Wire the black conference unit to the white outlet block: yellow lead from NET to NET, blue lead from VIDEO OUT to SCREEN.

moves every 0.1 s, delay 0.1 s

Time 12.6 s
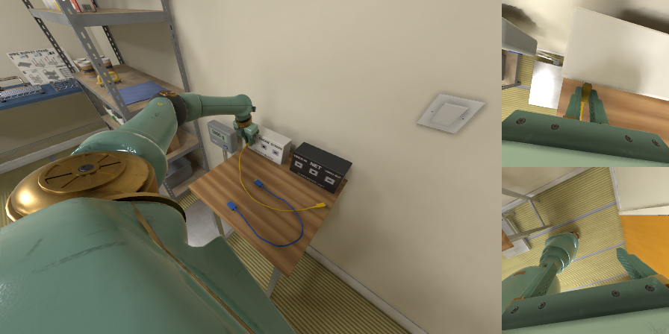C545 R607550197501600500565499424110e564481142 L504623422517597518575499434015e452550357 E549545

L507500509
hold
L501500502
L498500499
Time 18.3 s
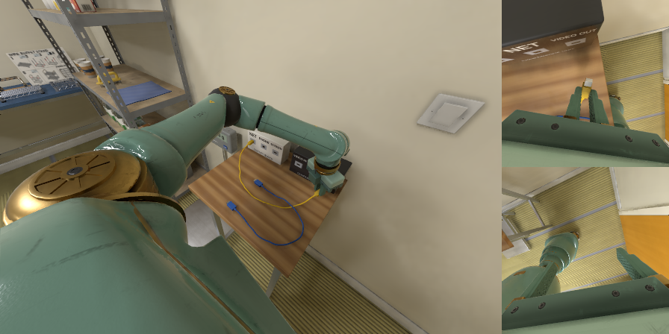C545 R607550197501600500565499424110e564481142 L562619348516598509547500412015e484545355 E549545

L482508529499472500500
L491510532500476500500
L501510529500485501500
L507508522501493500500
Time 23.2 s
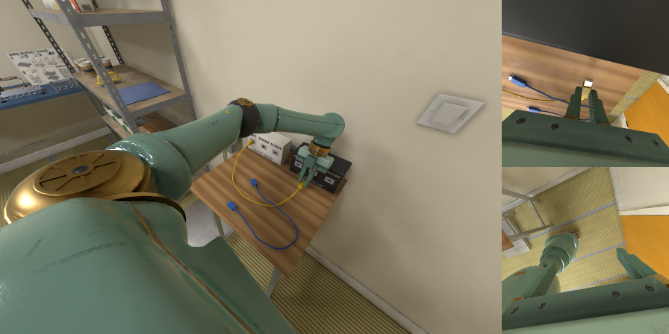C545 R607550197501600500565500424110e564481142 L551622354478595475575500434015e494552351 E549545

L492520491
L497523497500500500500
L500522499
L500518500
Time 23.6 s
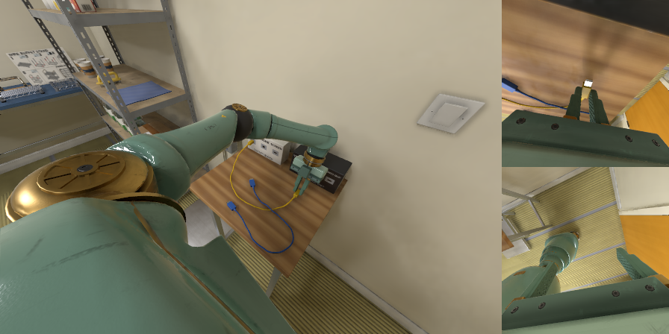C545 R607550197501600500565499424110e564481142 L549631352478594475575500434015e493556350 E549545

L500511499
L499504500500500499513
hold
hold
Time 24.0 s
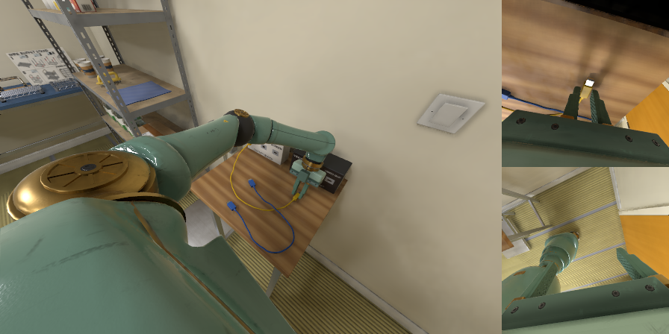C545 R607550197501600500565499424110e564481142 L549634351479594475575499434028e493558350 E549545

L500500500
L500497500501500499500
L500491500504500497500
L500488500507500494500
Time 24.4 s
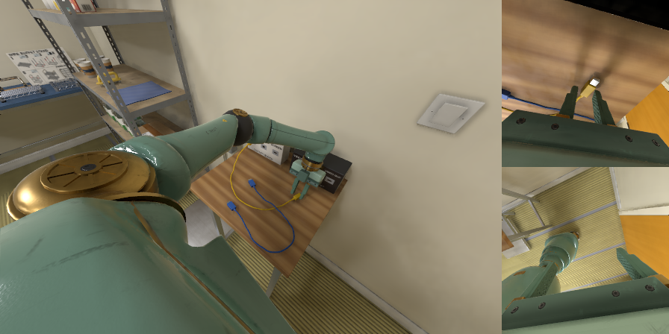C545 R607550197501600500565499424110e564481142 L549633351481595477575499434028e491557351 E549545

L499491500510500492500
L499496499512500490500
L500497499513500488500
L500497499514500488500
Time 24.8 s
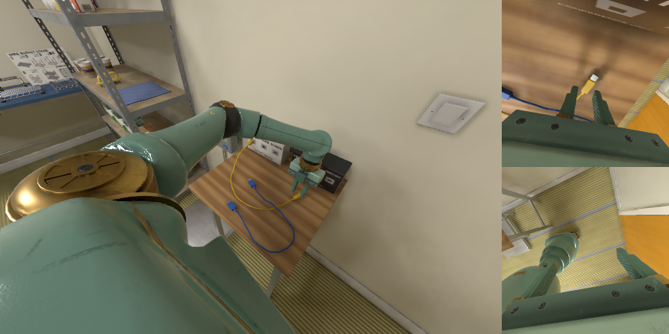C545 R607550197501600500565499424110e564481142 L549630351494600493575500434028e482554355 E549545

L500497499513500488500
L500497499512500489500
L500497499510500490500e486496503
L500498499507500493500
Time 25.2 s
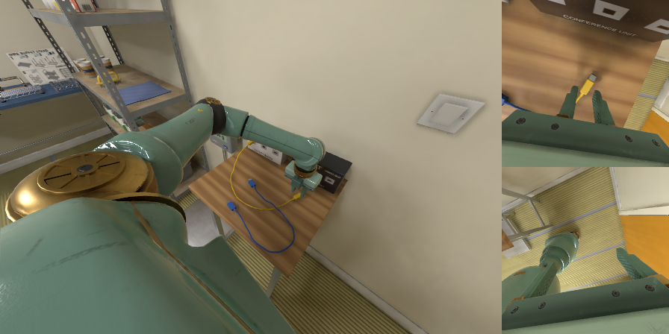C545 R607550197501600500565499424110e564481142 L549629351510599511575500434028e474553356 E549545

L500499500504500496500
hold
hold
hold
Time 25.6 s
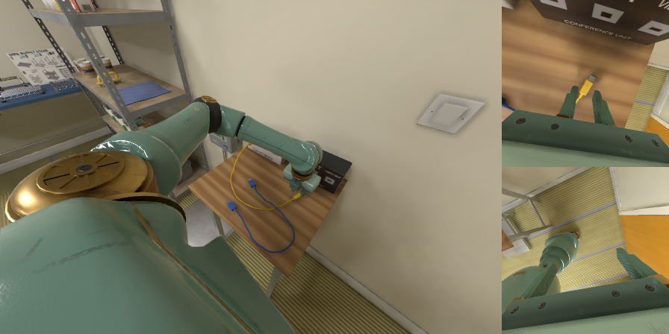C545 R607550197501600500565499424110e564481142 L549629351513598515575500434028e473553356 E549545

L500500500500505501500
L501500500499511501500
L501501500499515501500
L501502501499516501500
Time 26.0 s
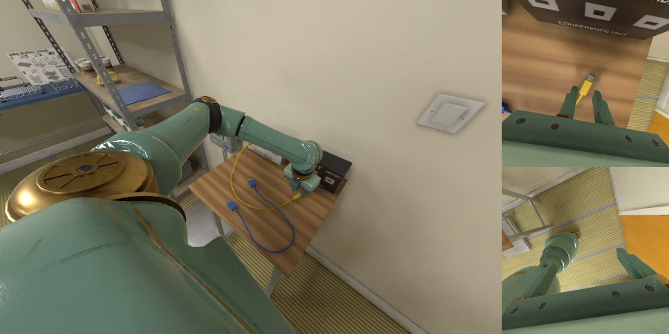C545 R607550197501600500565499424110e564481142 L549629351514598512565500424028e473553356 E549545

L501506501500515501500
L501510500500512501500
L500515500
L500516500
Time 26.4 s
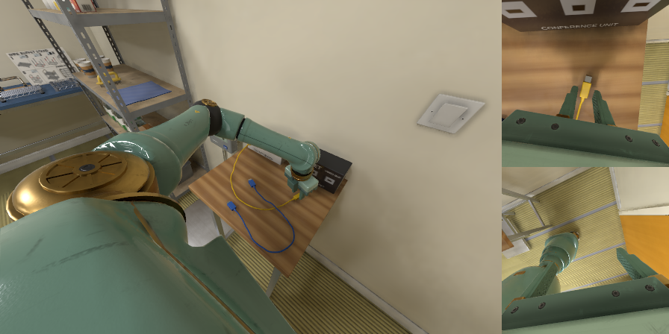C545 R607550197501600500565499424110e564481142 L550633352514599509552501414028e473555356 E549545

L500512500500500500500
L500505500500500500472
hold
hold
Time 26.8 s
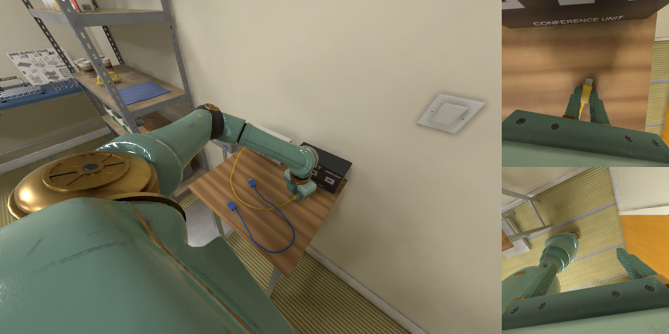C545 R607550197501600500565499424110e564481142 L550637352514599509552500414015e474557355 E549545

hold
L499498499
L500490499
L500481500
L500470501
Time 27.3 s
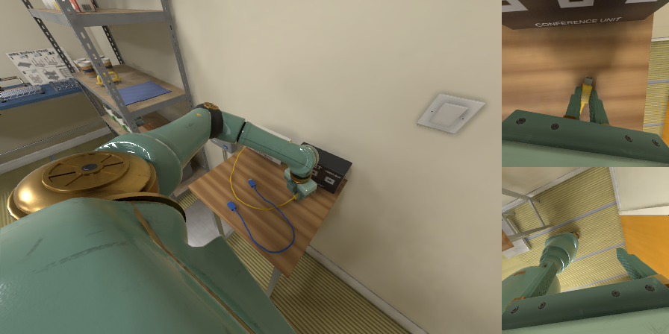C545 R607550197501600500565499424110e564481142 L550633352514599509552501414015e473555356 E549545

L501464501500498500500
L504466505500490500500
L508474509499483500500
L515491517499481501500
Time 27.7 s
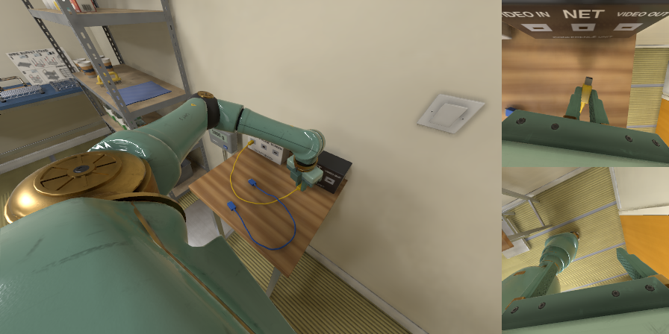C545 R607550197501600500565499424110e564481142 L551620354513599511562500422015e473549357 E549545

L519506522500482501500
L519512522501488500500
L515509518
L509504510
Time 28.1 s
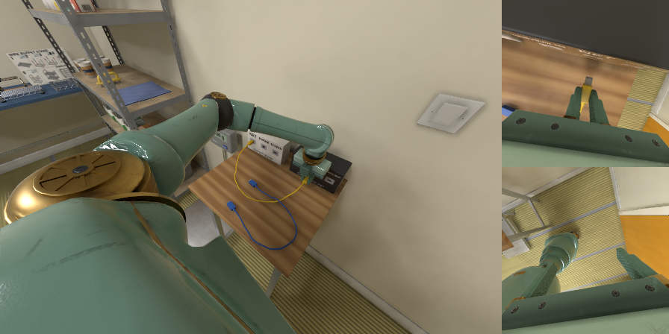C545 R607550197501600500565499424110e564481142 L559623362510599512575500434015e482551355 E549545

hold
L500500501
hold
L500500501
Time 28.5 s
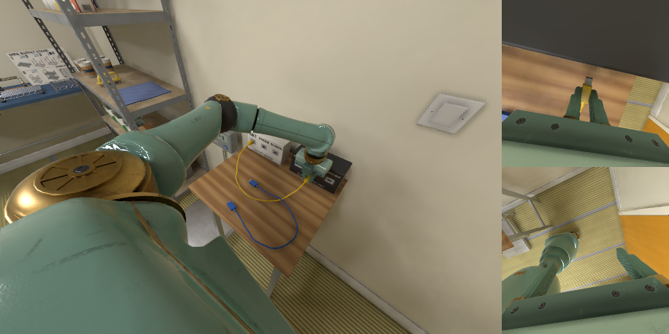C545 R607550197501600500565499424110e564481142 L560623363511599513575500434015e483551355 E549545

L503500504498500501500
L506500508497500502500
L507500509
L506500508
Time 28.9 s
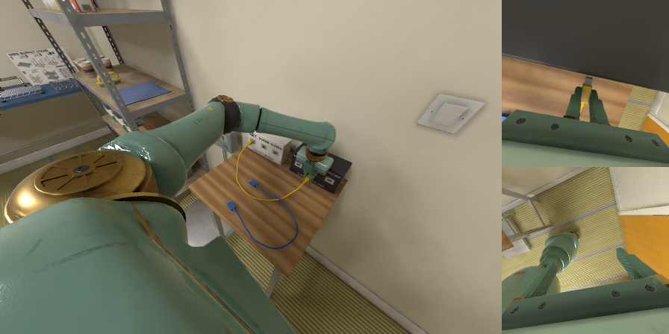C545 R607550197501600500565499424110e564481142 L562623366509599510575500434015e486552354 E549545

L506499508
L507499508
L508500509
L508500510
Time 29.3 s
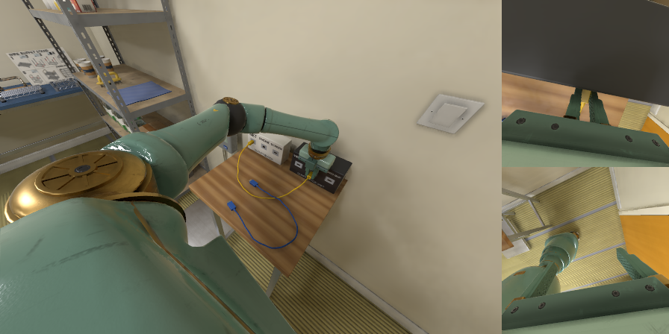C545 R607550197501600500565499424110e564481142 L564623369509599510575500434015e489552353 E549545

L507500509
L504500506
L501500502501500499500
L498500499
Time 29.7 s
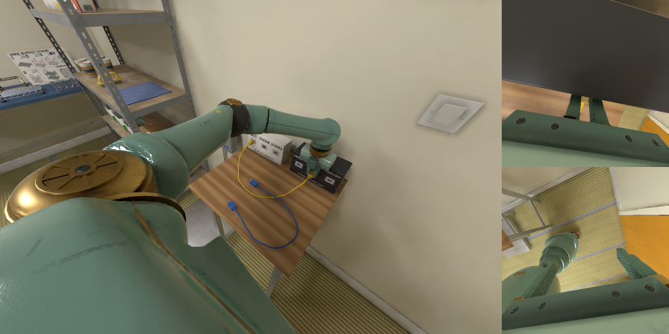C545 R607550197501600500565499424110e564481142 L565623369509599509575500434015e490553353 E549545

hold
L498500499
hold
hold
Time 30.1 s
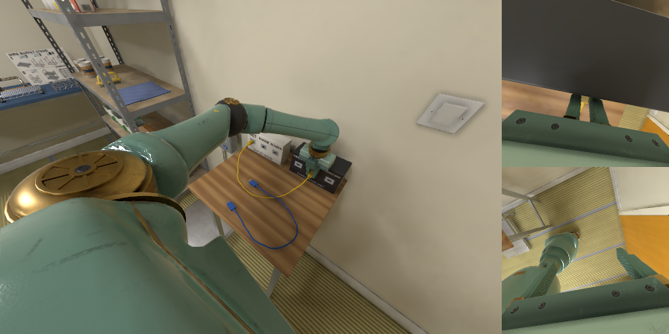C545 R607550197501600500565499424110e564481142 L565623369510599510575500434015e489552353 E549545

L498500499500500500514
hold
hold
hold
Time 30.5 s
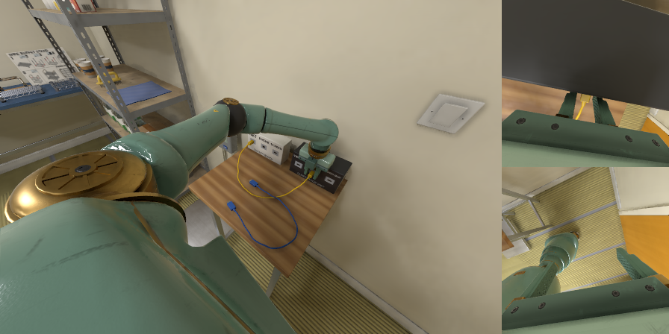C545 R607550197501600500565499424110e564481142 L564623369510599510575500433029e488552353 E549545

L500498499500500500507
L497488497
L492477495500497500500e491483505
L478474495500488500500
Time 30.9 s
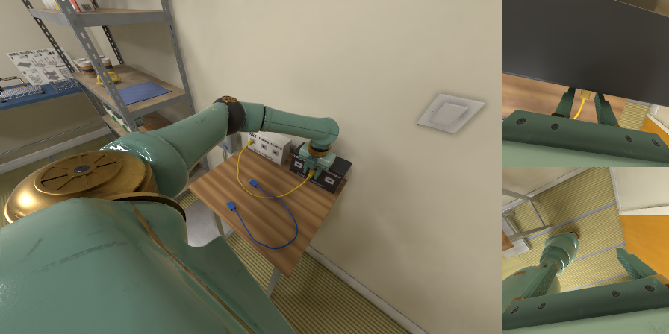C545 R607551197501600500565499424110e564481142 L563619368510599510576500435036e486549354 E549545

L464478496500477500500
L455489499500469501500
L452497501500466501500
L451501502500464501500
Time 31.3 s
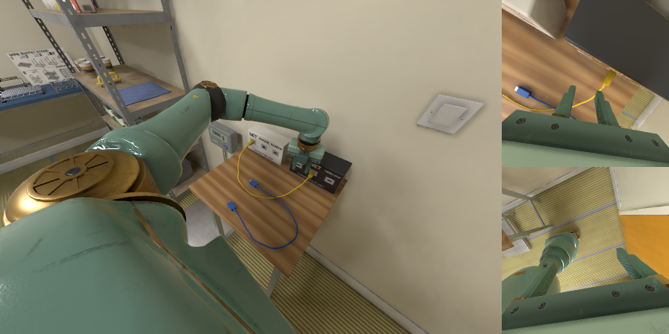C545 R607551197501600500565499424110e564481142 L546614367505599514595500468036e472543358 E549545

L449501502501463500500
L450501502501463501500
L450502502501464501500
L450503502500464501500
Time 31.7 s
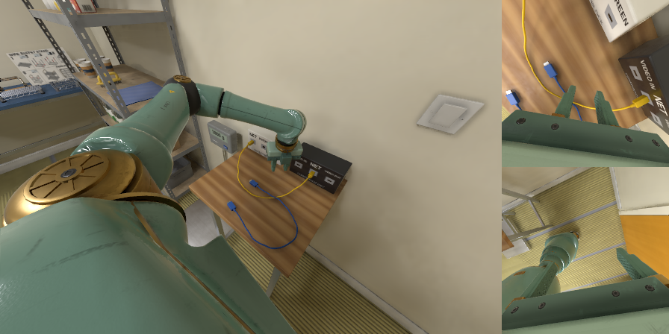C545 R607551197501600500565500424110e564481142 L526614369497599516598500520036e457541358 E549545

L451507501500465500500
L459519501501469500500
L468531500501477501500
L481534500500487501500
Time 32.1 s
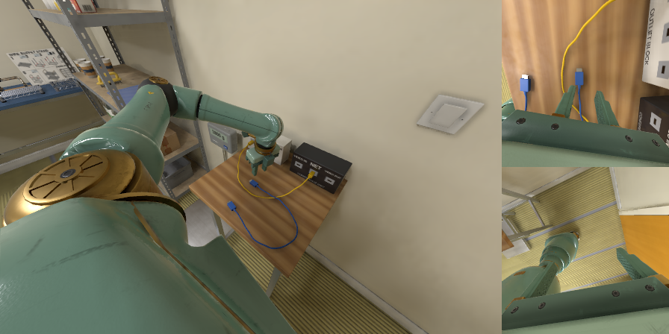C545 R607551197501600500565499424110e564481142 L509622369490599514580500560036e446543356 E549545

L493528500
L499516500500499500500
hold
hold
